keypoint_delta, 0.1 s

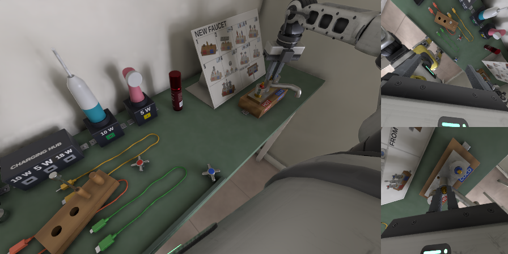R 317 339 545, 0 100 0, 100 0 -1, 13. L -172 -62 77, 0 100 1, 28 -1 96, 110. Base. Head -30 50. Camera 467, 0 77 64, 100 0 0

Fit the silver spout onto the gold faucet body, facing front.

R500513501500500498500500498 L501501504499500499500499499 B500500500
